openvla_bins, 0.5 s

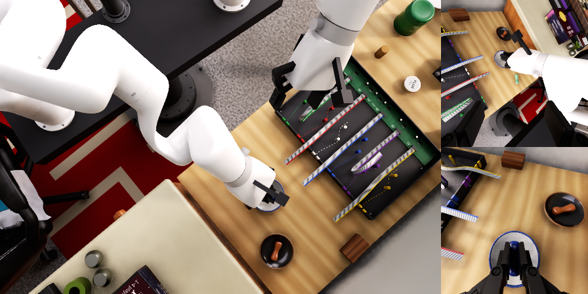R 119 119 869, 55 43 72, -53 84 -10, 13. L 151 -93 696, -29 69 67, -89 7 -46, 89. Camera 928, 0 -12 -99

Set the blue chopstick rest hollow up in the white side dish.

128 130 139 128 128 128 104 128 128 128 128 128 128 255
